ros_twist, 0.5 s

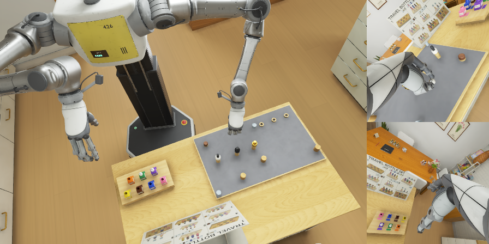R 562 11 548, 0 0 -100, 100 0 0, 104, tips 9 -10 133, 25 112 135, 7 113 135, -11 113 131. L 348 488 89, 0 0 -100, -98 19 0, 0, tips 16 -38 134, 28 -60 136, 7 -48 68, -11 -47 61. Base. Camera 951 365 1253, -51 -9 -86, 5 99 -13

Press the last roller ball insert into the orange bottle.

right_twist: {linear: {x: 0.000, y: 0.000, z: 0.000}, angular: {x: 0.00, y: 0.00, z: 0.00}}
right_gripper: {position: 0.104}
right_thumb: {thumb_x: 0.000, thumb_y: 0.000, thumb_z: 0.000}
right_index: {index_x: 0.000, index_y: 0.000, index_z: 0.000}
right_middle: {middle_x: 0.000, middle_y: 0.000, middle_z: 0.000}
right_ring: {ring_x: 0.000, ring_y: 0.000, ring_z: 0.000}
left_twist: {linear: {x: 0.084, y: -0.229, z: 0.023}, angular: {x: 0.02, y: 0.00, z: -0.33}}
left_gripper: {position: 0.000}
left_thumb: {thumb_x: 0.006, thumb_y: 0.000, thumb_z: 0.002}
left_index: {index_x: 0.000, index_y: 0.003, index_z: -0.002}
left_middle: {middle_x: 0.000, middle_y: 0.000, middle_z: 0.000}
left_ring: {ring_x: 0.000, ring_y: 0.000, ring_z: -0.003}
cmd_vel: {linear: {x: 0.000, y: 0.000}, angular: {z: 0.000}}
